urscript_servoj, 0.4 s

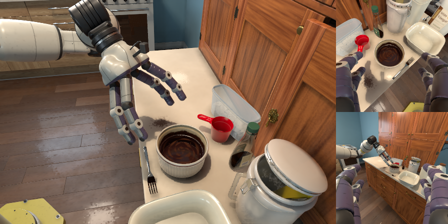R joints 42 27 -8 116 -81 73 -120, 653 -116 338, 18 98 -11, 98 -17 11, 202, tips 29 -117 235, 29 116 235, -29 116 235, -29 -116 235. L joints 46 62 -22 124 -119 89 -49, 733 491 173, 67 -9 -74, -4 -100 8, 195, tips 29 111 234, 29 -110 235, -29 -110 235, -29 110 235. Torso joints 556. Camera 993 70 631, -34 65 -67, 88 47 1
servoj([0.7243, 0.4681, -0.1460, 2.0223, -1.4147, 1.2748, -2.0940]) # right
rq_move(0) # right
set_thumb([0.029, -0.117, 0.235]) # right
set_index([0.029, 0.116, 0.235]) # right
set_middle([-0.029, 0.116, 0.235]) # right
set_ring([-0.029, -0.116, 0.235]) # right
servoj([0.8059, 1.0779, -0.3802, 2.1655, -2.0731, 1.5601, -0.8557]) # left
rq_move(8) # left
set_thumb([0.029, 0.111, 0.234]) # left
set_index([0.029, -0.110, 0.235]) # left
set_middle([-0.029, -0.110, 0.235]) # left
set_ring([-0.029, 0.110, 0.235]) # left
set_torso([0.556])

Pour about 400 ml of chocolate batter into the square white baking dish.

servoj([0.7225, 0.4685, -0.1448, 2.0241, -1.4159, 1.2730, -2.0934]) # right
servoj([0.9180, 0.9697, -0.5242, 2.1001, -2.1994, 1.7088, -0.8057]) # left
set_index([0.029, -0.111, 0.234]) # left
set_middle([-0.029, -0.111, 0.234]) # left
set_ring([-0.029, 0.111, 0.234]) # left
